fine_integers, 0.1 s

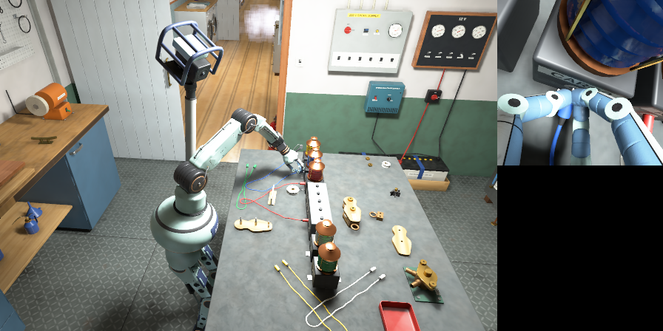R 533 432 51, 65 -12 -75, -13 -99 4, 2, tips 0 -17 143, 5 -7 144, 0 1 145. Base. Camera 352 -1206 1196, -7 82 -57, 100 9 1
53345,43152,5054,28597,-1677,10684,211,0,-1698,14304,512,-727,14430,12,129,14505,0,0,0

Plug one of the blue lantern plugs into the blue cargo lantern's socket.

53305,43055,4752,28583,-1698,10638,2072,0,-598,13804,-1988,-1127,12730,2112,-1271,12705,-6,-8,3
